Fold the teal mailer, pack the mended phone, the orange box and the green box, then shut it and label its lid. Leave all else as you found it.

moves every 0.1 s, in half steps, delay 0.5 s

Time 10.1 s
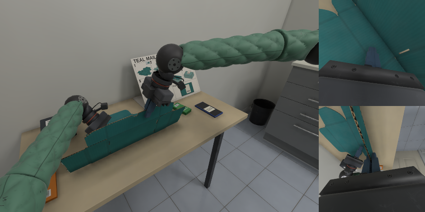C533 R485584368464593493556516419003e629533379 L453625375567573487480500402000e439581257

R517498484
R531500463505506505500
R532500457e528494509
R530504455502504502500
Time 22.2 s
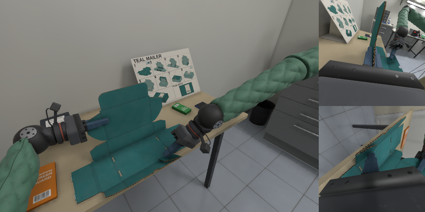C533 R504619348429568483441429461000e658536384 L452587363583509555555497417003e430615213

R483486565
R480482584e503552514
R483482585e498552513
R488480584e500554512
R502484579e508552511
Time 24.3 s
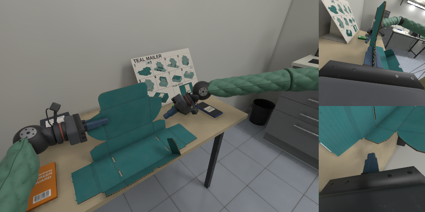C533 R502618404421560490446424464000e668561389 L452587363583509555556497417003e430615212

R493496434
R477496439e456468497
R462496453e442476497
R452496463e430490498
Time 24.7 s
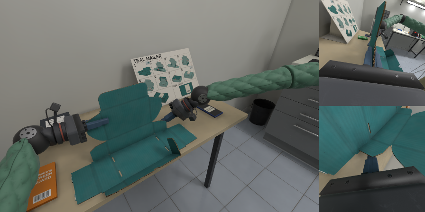C533 R502618392420559491447423464000e669553387 L452587363583509555555497417003e430616212

R447500480e433512501
R447500499e440530504
R449500510e444540505
R458500515
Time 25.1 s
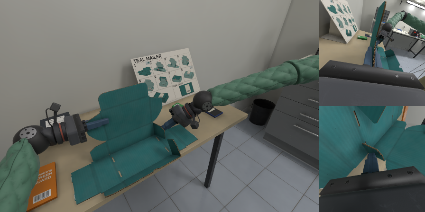C533 R500617381420559491447423464000e664546386 L452587362583509555555497417003e430616213

R475500509
hold
hold
R506494499
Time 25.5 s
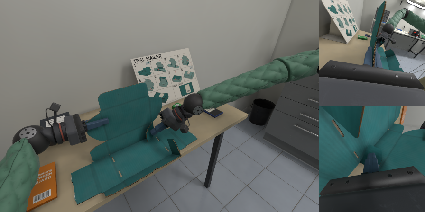C533 R487618377420560491447423464000e650544386 L452587363583509555556497417003e430615212

R523480485
R541464471504500497500
R551452471514502489500e520446488
R551452479526506476500e506430480
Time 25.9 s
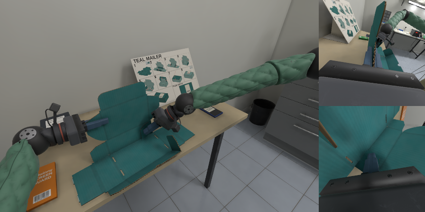C533 R482618379420560491446423464000e647546386 L452587363582509557557497418003e430616212

R547454490534508469500e485408468
R544458493541510463540
R541464490548512464540
R537472482551512467540
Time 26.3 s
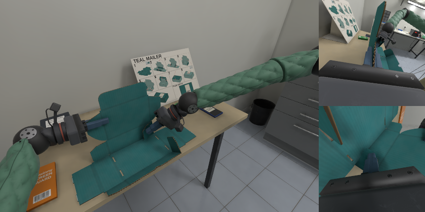C533 R488613375421561492445425463000e652537384 L452587363583509556556497417003e430615212

R532480477552510473540
R529484474552510477524e425428444
R525490474553510487500e427444450
R523492475555508499500e431468463
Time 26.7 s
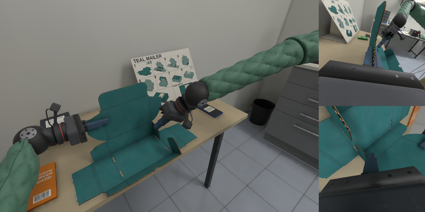C533 R497604373437576515429451450003e648514375 L452587363583508555556497417003e430616212

R522496475556506513500e437494480
R520498476553504522500e438520498
R518498476554502526500e446560525
R516498478550502527500
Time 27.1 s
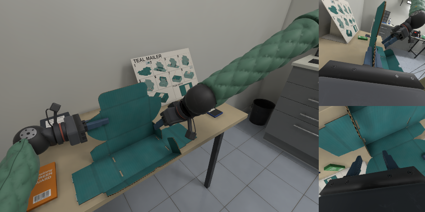C533 R502601369451576543420480444060e640501366 L452587363583509555556497417003e430616212

R511500485532502518500
hold
hold
hold
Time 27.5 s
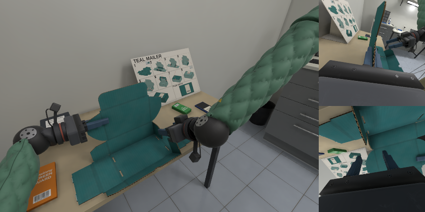C533 R506600364450550571418497444060e629497360 L452587363583509555556497417003e430615213

R504498501500500502500
hold
R502498500
R502502500
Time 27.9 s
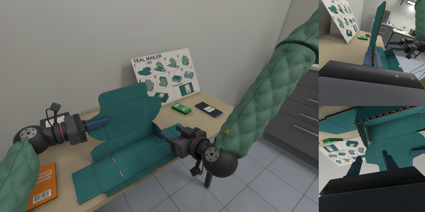C533 R508600361446525580417500444060e622504363 L452587363583508555556497417003e430616213

R502526500e497558533
R503552504e493584546
R502568508e484596544
R499562506e490598543
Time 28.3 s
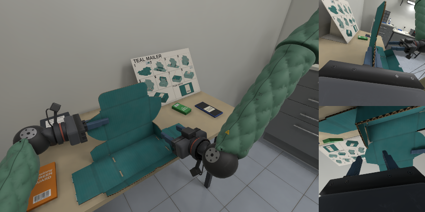C533 R508600361445524580417500444060e622504364 L452587363583509555556497417003e430615213

R496546509e497580533
R493528518
R486508523
R485500526
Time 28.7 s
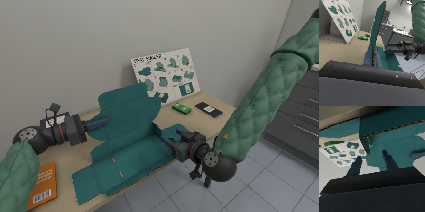C533 R508606361446525580417500444060e622513368 L452587363583509555556497417003e430616213

R483494528497500496500e498502500
R483488528493502495500e500494498
R481486528490502492500e502492498
R482492530488502490500e504492499 L506502501
